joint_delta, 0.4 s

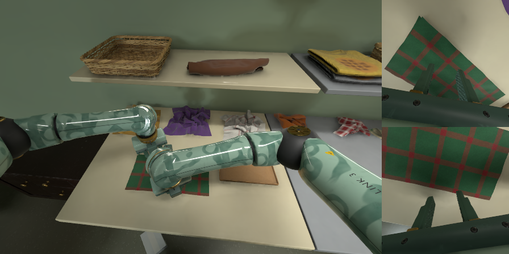R joints 77 -3 -103 98 92 -101 109, 341 84 887, 17 0 -98, 46 -89 8, 42. L joints 76 41 -91 101 99 -93 -59, 460 186 893, 4 -1 -100, 51 -86 3, 42. Torso joints 368. Base. Head 6 46. Camera 136 8 1406, 69 7 -72, 10 -100 0

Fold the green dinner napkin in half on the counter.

R482455504419489517603500 L496410494407505505333500
